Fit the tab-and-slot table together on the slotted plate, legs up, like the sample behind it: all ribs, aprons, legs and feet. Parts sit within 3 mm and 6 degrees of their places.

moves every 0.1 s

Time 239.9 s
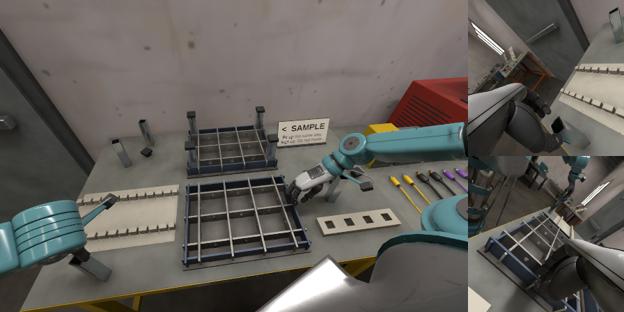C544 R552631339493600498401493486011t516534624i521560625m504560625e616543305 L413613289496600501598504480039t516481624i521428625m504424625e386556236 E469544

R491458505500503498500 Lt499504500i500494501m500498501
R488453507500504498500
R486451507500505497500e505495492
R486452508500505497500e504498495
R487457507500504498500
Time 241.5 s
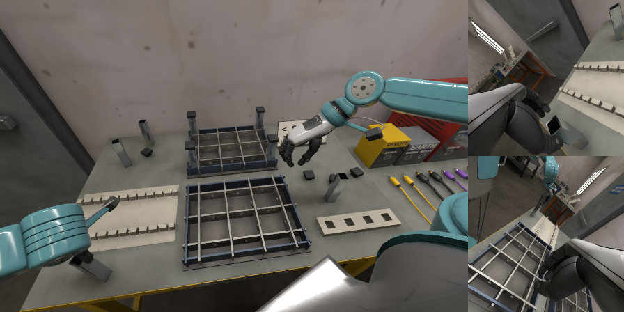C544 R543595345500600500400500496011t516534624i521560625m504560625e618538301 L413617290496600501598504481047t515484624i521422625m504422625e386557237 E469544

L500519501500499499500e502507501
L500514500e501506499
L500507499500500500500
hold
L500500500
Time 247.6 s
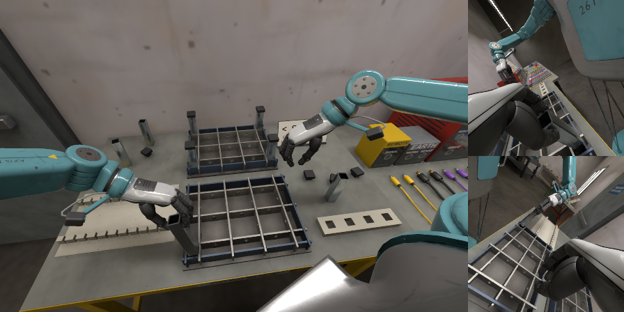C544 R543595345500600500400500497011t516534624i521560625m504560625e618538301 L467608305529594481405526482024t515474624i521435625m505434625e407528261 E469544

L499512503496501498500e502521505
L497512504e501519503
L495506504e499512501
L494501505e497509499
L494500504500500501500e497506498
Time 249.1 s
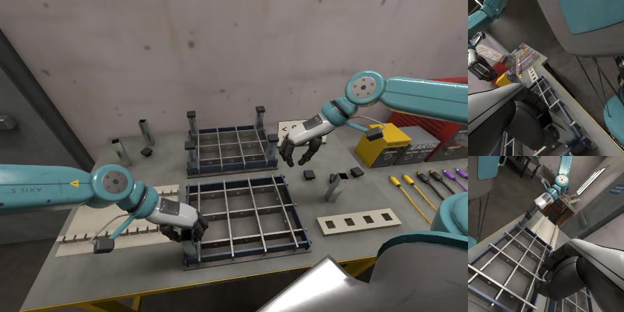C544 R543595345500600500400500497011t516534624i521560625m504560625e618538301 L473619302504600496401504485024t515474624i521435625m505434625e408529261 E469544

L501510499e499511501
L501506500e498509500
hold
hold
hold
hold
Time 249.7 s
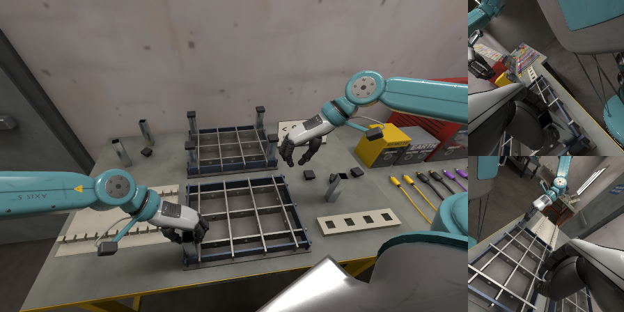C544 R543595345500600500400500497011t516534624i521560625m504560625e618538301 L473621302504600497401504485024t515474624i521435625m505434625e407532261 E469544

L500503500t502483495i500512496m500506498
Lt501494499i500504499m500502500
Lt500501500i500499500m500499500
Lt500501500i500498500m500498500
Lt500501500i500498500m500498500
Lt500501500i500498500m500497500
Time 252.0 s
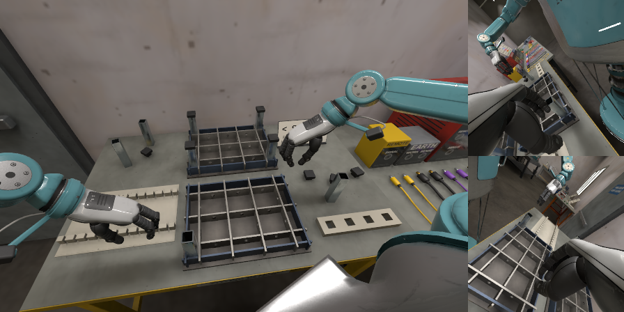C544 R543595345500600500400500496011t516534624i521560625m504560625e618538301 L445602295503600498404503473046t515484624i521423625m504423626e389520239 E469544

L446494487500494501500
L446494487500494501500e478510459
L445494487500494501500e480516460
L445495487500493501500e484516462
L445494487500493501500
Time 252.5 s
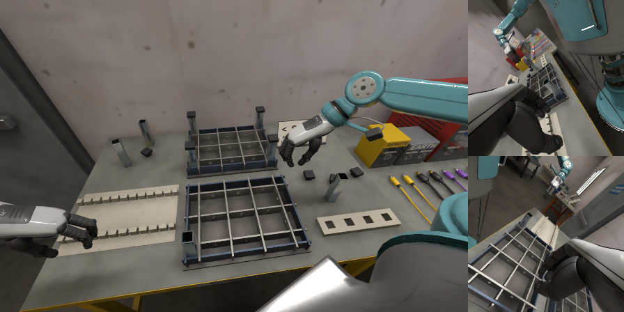C544 R543595345500600500400500496011t516534624i521560625m504560625e618538301 L417599288502600499408502462046t515484624i521423625m504423626e378525218 E469544

L446494487500493501500
L446493488500494501500
L446494488500494501500
L450495488500494502500
L456496489500494502500
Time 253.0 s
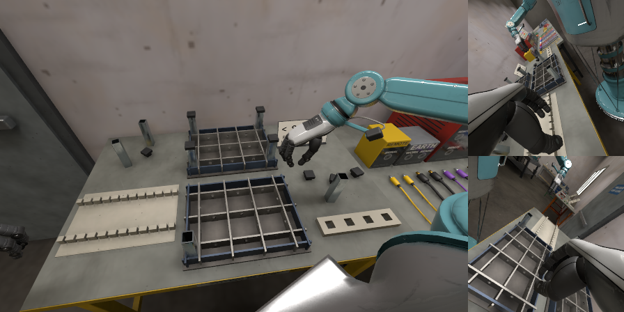C544 R543595345500600500400500496011t516534624i521560625m504560625e618538301 L389596280501600500413501451046t515484624i521423625m504423626e376529205 E469544

L468497493500496501500e499505491
L480498496e499506496
L491500498500499501500
hold
L500500500
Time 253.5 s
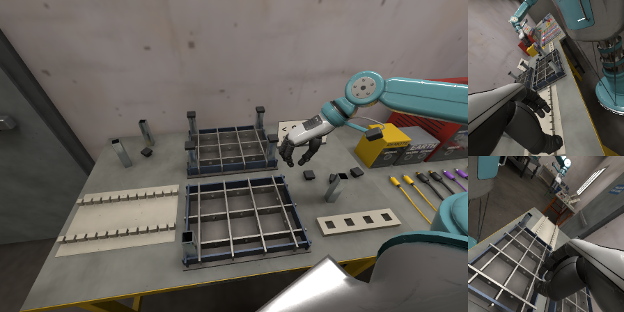C544 R543595345500600500400500496011t516534624i521560625m504560625e618538301 L379596278500600500415500447046t515484624i521423625m504423626e375531202 E469544

hold
hold
hold
R500499501501500500500
R500498504
R500497508502501499500
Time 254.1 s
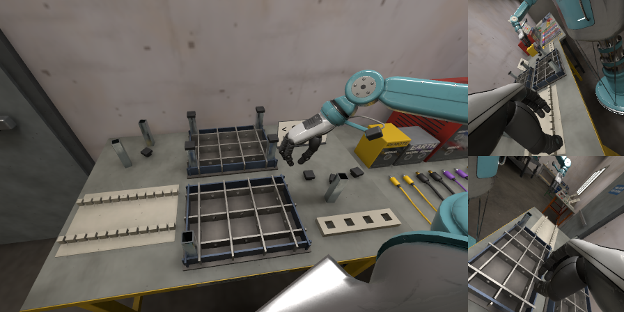C544 R543595346500600501400500497011t516534624i521560625m504560625e618538301 L379595278500600500415500447046t515484624i521423625m504423626e375531202 E469544

R500496512503501498500
R500494514504501498500
R499493517505501498500
R498492520505501498500
R498491522506502498500
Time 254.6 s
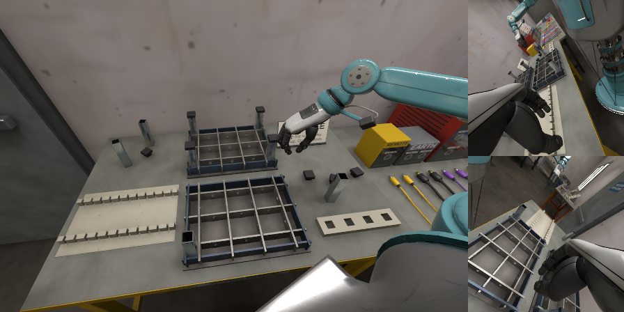C544 R542592355504600508400504499011t516534624i521560625m504560625e616539305 L379595278500600500415500447046t515484624i521423625m504423626e375531202 E469544

R498489524506502498500
R498488525506503499500
R498488527506504500500
R500488528506506500500e493503509
R501488528506507500500e493504508
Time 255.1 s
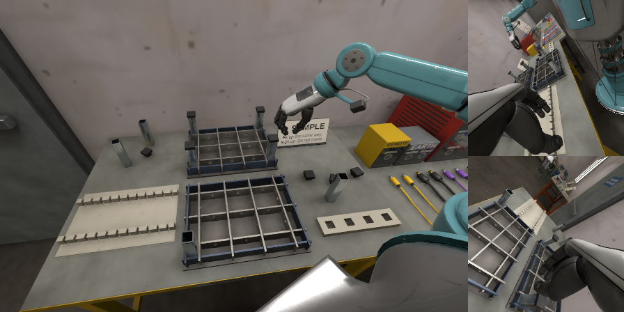C544 R542585369506598518400505507011t516534624i521560625m504560625e612540310 L379595278500600500415500447046t515484624i521423625m504423626e375530202 E469544

R503488528506508501500
R507489528505509503500
R512490528504511504500
R517493526502513504500
R522496525501514504500
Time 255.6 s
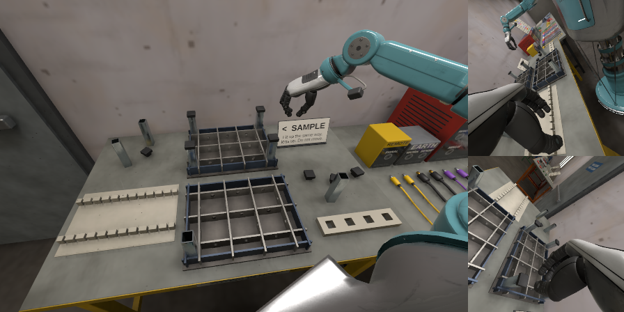C544 R547580383504597523404498526011t516534624i521560625m504560625e610541312 L379595278500600501415500447046t515484624i521423625m504423626e375530202 E469544

R528500523501515504500
R535503521500517504500e506498491
R541506517498518505500e508496489
R545509513497519505500e510493487
R550512509497519504500
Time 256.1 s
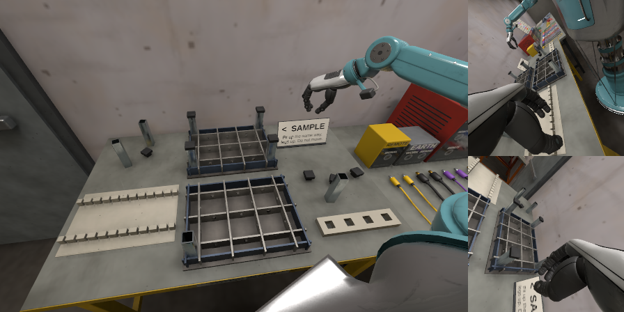C544 R567584393503598519417492555011t516534624i521560625m504560625e614540308 L379596278500600500415500447046t515484624i521423625m504423626e375531202 E469544

R553515504496520504500
R555516500496520504500
R556517496495519503500
R555516492495518502500
R553516488495517502500
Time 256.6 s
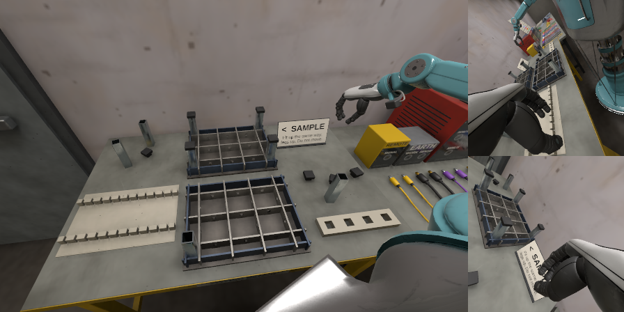C544 R595592391502600510441494580011t516534624i521560625m504560625e619537300 L379596278500600500415500447046t515484624i521423625m504423626e375531202 E469544

R549515486495516502500
R545514485496515502500
R540512485496513501500
R534510485496511501500
R527508487497509501500
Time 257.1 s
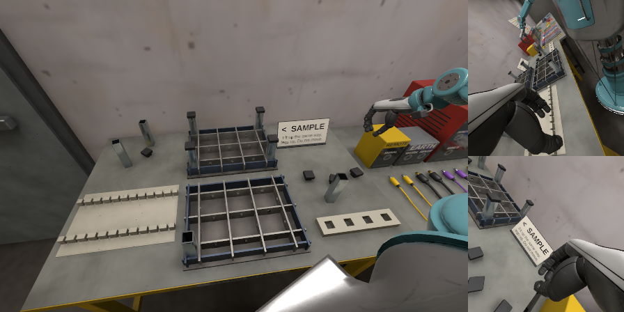C544 R616598384500600502462498592011t516534624i521560625m504560625e622534293 L379596278500600501415500447046t515484624i521423625m504423626e375531202 E469544

R520506490498507501500
R513503493499505500500
R507502497
R502501499
hold
hold
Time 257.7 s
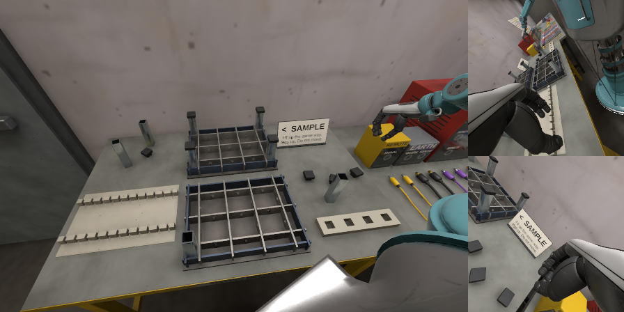C544 R621600381500600501467500594011t516534624i521560625m504560625e623533291 L379596278500600500415500447046t515484624i521423625m504423626e375531202 E469544

hold
R499499501
R497498503500499500500
R494496505500497499500
R490495508500496498500
R486493510501495498500
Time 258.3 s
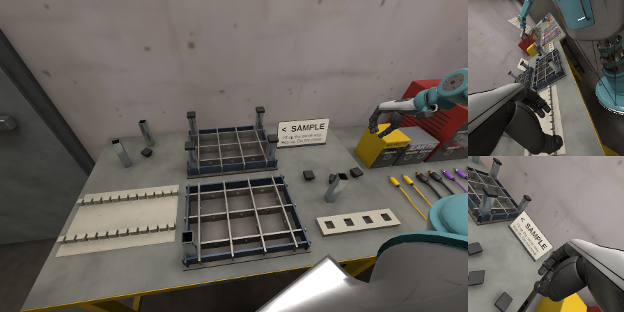C544 R618598384502600501463500593011t516534624i521560625m504560625e622534292 L379596278500600500415500447046t515484624i521423625m504423626e375531202 E469544

R482491512501494498500e496499509
R478490514501493498500e494497512
R475490515501492498500e493499515
R472490516502491498500e493502514
R470490517502490498500e492504515
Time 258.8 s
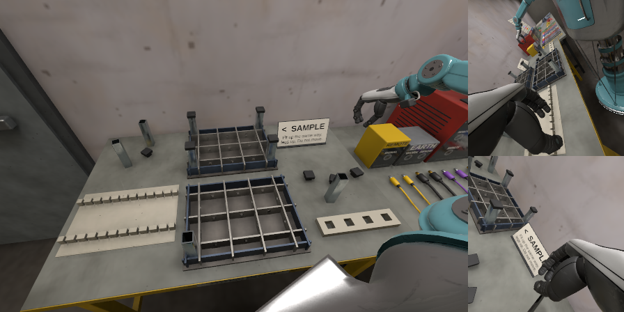C544 R606593391505600504450499587011t516534624i521560625m504560625e619533298 L379596278500600500415500447046t515484624i521423625m504423626e375531202 E469544

R468491516502490498500
R467491515502490498500
R466491514502491498500
R467493512502492499500
R470495510502492500500
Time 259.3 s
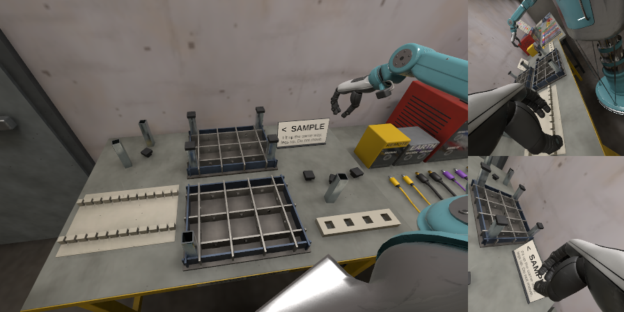C544 R589589398507599508437498577011t516534624i521560625m504560625e615539307 L379596278500600500415500447046t515484624i521423625m504423626e375531202 E469544

R473496509502493501500e491511512
R478498507502495501500
R483500505501496501500
R488501503501498502500
R495503502
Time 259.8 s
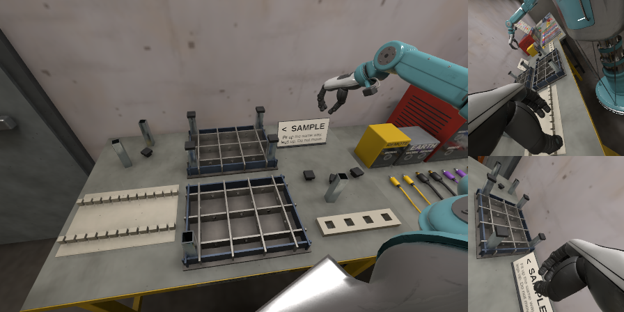C544 R579588401504599511431495572011t516534624i521560625m504560625e611542311 L379596278500600501415500447046t515484624i521423625m504423626e375531202 E469544

R502505500500502503500
R509507498500503503500
R516508495499505503500e506494492
R521510493499506502500e508489490
R526511491499508502500e506533487
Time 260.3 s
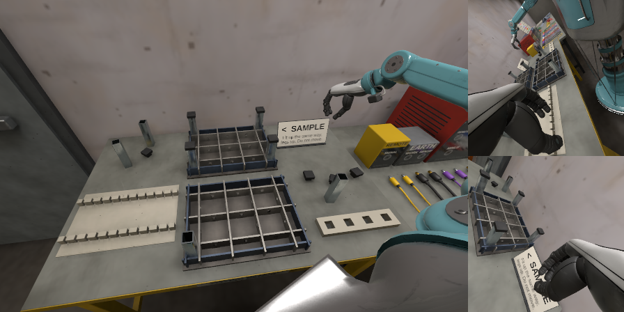C544 R586593399501600510437493577011t516534624i521560625m504560625e613541308 L379596278500600501415500447046t515484624i521423625m504423626e375531202 E469544

R531512489498509502500e510521485
R537517485497511503500e512528481
R544527478495514504500
R550534472493516505500e515531473
R550538468493517506500
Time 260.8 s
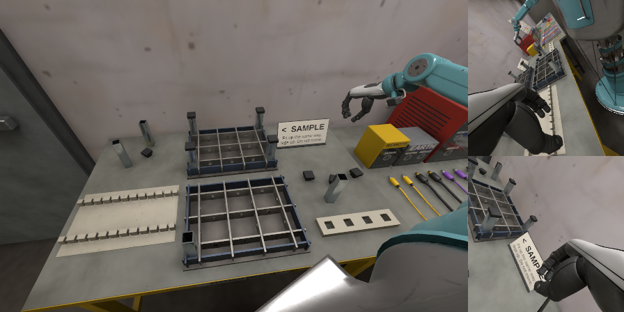C544 R602594395503600508448495585011t516534624i521560625m504560625e618542302 L379597278500600500415500447046t515484624i521423625m504423626e375531203 E469544

R545537468493515506500
R535524475495511503500
R528510482497508500500
R523505486498507499500
R519504488498505500500
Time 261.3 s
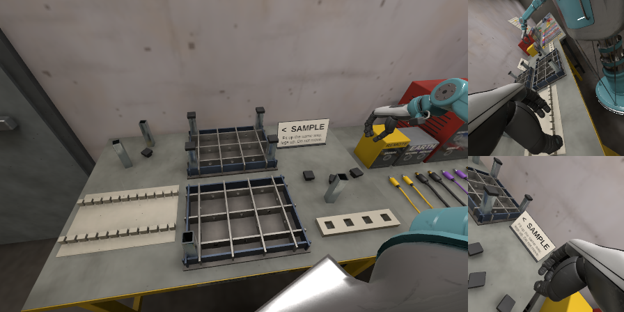C544 R618603383500600501465499594011t516534624i521560625m504560625e622551291 L379596278500600501415500447046t515484624i521423625m504423626e375531203 E469544

R513503492499504500500
R507502495
R503501498
hold
hold
hold
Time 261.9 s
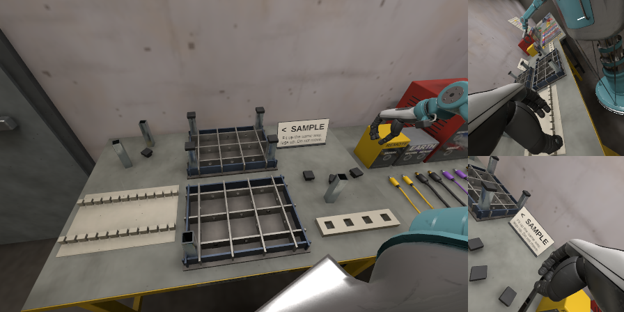C544 R621604381500600500467500594011t516534624i521560625m504560625e623552289 L379596278500600500415500447046t515484624i521423625m504423626e375531203 E469544

R498500501
R496500502 B500499498
R493500504500499500500 B499498495
R490500506500498500500 B498498493
R486500508500498500500 B498497491
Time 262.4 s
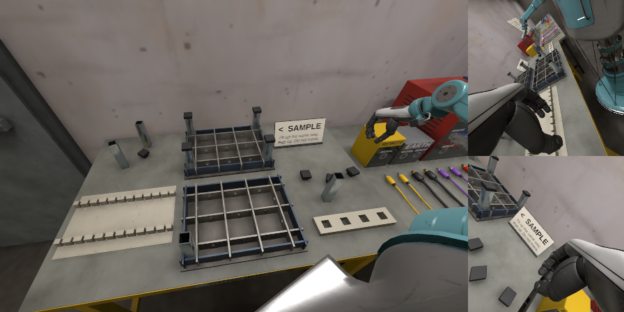C544 R618604383500600500466500594011t516534624i521560625m504560625e622551290 L379596278500600500415500447046t515484624i521423625m504423626e375531202 E469544

R481499509500498500500 B497496489
R478500511500497500500 B497495487
R475500512500496500500 B497495485
R472500514500496500500 B496494483
R469500515500496500500 B495494482
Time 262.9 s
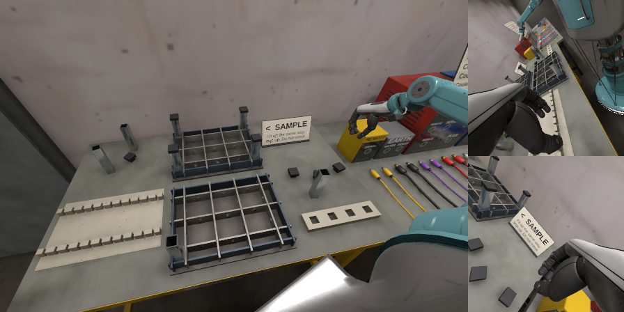C544 R605604389500600500460500592011t516534624i521560625m504560625e619548297 L379596278500600500415500447046t515484624i521423625m504423626e375531202 E469544

R467500515500496500500 B495493481
R465500515500496500500 B495493479
R462500515500495500500 B495492478
R461500515500495500500 B495492477
R460500514500495500500 B495492477
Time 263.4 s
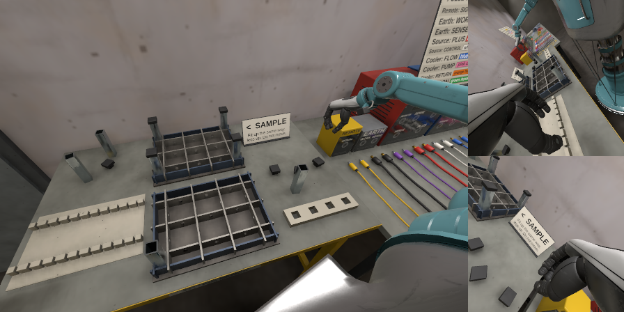C544 R586604397501600500453500588011t516534624i521560625m504560625e613542308 L379596278500600500415500447046t515484624i521423625m504423626e375531201 E469544

R459500514500495501500 B495492477
R459500513500495501500 B494492477
R459500513501495500500e481489522 B494492477
R460499512501495500500e480490521 B495492477
R461499510500495500500e479491520 B495493478
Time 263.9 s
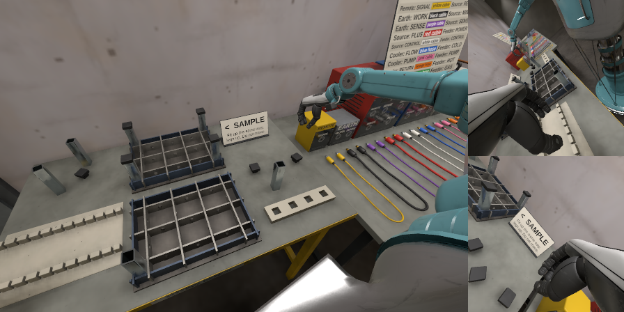C544 R564604403500600500445500583011t516534624i521560625m504560625e603537319 L379597278500600500415500447046t515484624i521423625m504423626e375531202 E469544

R462500509500496500500e478493518 B495493479
R464499508500496500500 B495493480
R467500507500496500500 B496493482
R470501506500496500500 B496494483
R472500506500497500500 B497495485
